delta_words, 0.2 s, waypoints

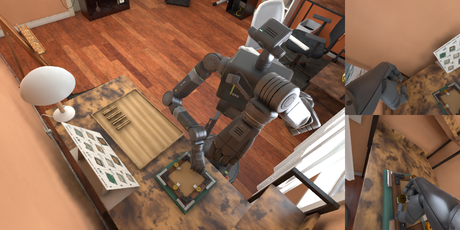R 233 1090 446, -1 100 0, 16 1 -99, 17, tips 17 24 106, 17 69 108, 6 44 73, -10 40 65, -21 40 59. L 174 524 259, 0 100 0, 75 0 66, 6, tips 17 -32 106, 18 -62 108, 6 -43 74, -10 -41 66, -22 -39 59. Base. Camera 1145, 7 81 59, 100 -8 0

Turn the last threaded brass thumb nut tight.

R up 1 near 1 ccw 28 tipright 1 close 1i500500500m500500500r500500500l500500500 L right 1 close 1t500500501i500500500m500500500r500500500l500500500 B500500500
